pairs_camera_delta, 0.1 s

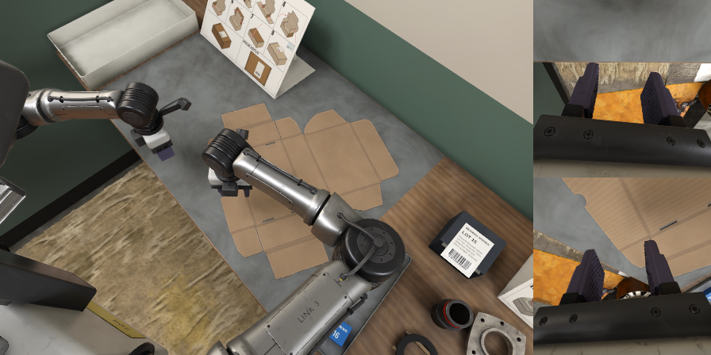R -77 26 818, 3 44 90, 100 3 -4, 48. L -277 -83 877, 2 44 90, 51 77 -39, 49. Base. Camera 878, -2 -44 -90

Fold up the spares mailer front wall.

R: position x=-33 y=+40 z=+16 rotation rx=-0.6 ry=-3.7 rz=-7.1 grip=-36 | L: position x=+27 y=+2 z=+5 rotation rx=+0.2 ry=+4.2 rz=+8.5 grip=-40 | base forward=+0 left=+0 turn_left=+0.0
